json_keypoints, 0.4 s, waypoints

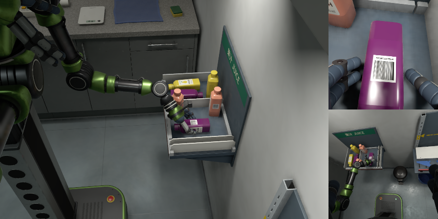R 218 -250 1704, 63 20 -75, 11 -98 -17, 126, tips 0 -75 146, 12 74 147, -12 74 147. L 612 98 953, 64 -1 -77, -1 -100 0, 65, tips 0 42 145, 12 -40 147, -12 -41 147. Base. Camera 400 -858 2090, 6 68 -73, 100 -9 0
{"right": {"points": [142.1, -274.2, 1793.7, 209.6, -178.3, 1716.3, 226.1, -321.3, 1691.4], "thumb": [0.0, -74.8, 145.6], "index": [11.5, 73.6, 146.7], "middle": [-11.5, 73.6, 146.7]}, "left": {"points": [534.8, 98.8, 1045.0, 611.7, 55.7, 953.2, 612.3, 140.6, 953.0], "thumb": [0.0, 41.5, 145.1], "index": [11.5, -40.4, 146.8], "middle": [-11.5, -40.5, 146.7]}, "base": [0.0, 0.0, 0.000]}

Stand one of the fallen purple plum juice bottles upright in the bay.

{"right": {"points": [142.5, -274.2, 1793.6, 209.9, -178.3, 1716.2, 226.6, -321.3, 1691.3]}, "left": {"points": [534.9, 98.9, 1045.0, 611.9, 71.4, 953.1, 612.2, 124.9, 953.0], "thumb": [0.0, 31.3, 145.2], "index": [11.5, -32.1, 146.9], "middle": [-11.5, -32.2, 146.8]}}
